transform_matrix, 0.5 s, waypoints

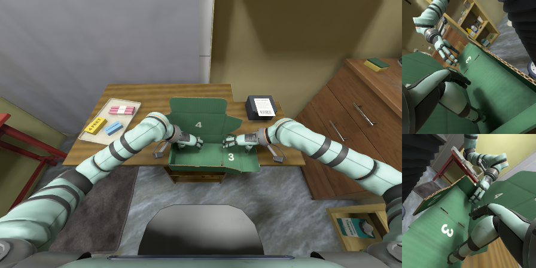R 402 -144 812, 8 18 -98, 17 97 20, 81, tips 13 -11 103, 18 88 105, 3 89 105. L 411 44 806, 14 1 -99, -6 100 0, 67, tips 12 0 105, 18 -79 106, 4 -79 106. Base. Head 0 48. Camera 156 -1 1317, 53 0 -85, 0 -100 0
right matrix: -0.982 0.174 0.076 0.402 0.185 0.965 0.185 -0.144 -0.042 0.196 -0.980 0.812; gripper: 0.081; thumb: 0.013 -0.011 0.103; index: 0.018 0.088 0.105; middle: 0.003 0.089 0.105
left matrix: -0.988 -0.061 0.139 0.411 -0.061 0.998 0.006 0.044 -0.139 -0.002 -0.990 0.806; gripper: 0.067; thumb: 0.012 0.000 0.105; index: 0.018 -0.079 0.106; middle: 0.004 -0.079 0.106
base: 0.000 0.000 0.000
head: -0.001 0.838

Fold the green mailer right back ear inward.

right matrix: -0.970 0.239 0.040 0.426 0.242 0.948 0.205 -0.236 0.011 0.209 -0.978 0.797; index: 0.018 0.089 0.104
left matrix: -0.988 -0.061 0.142 0.411 -0.061 0.998 0.008 0.045 -0.142 -0.001 -0.990 0.767; gripper: 0.066; middle: 0.004 -0.079 0.105
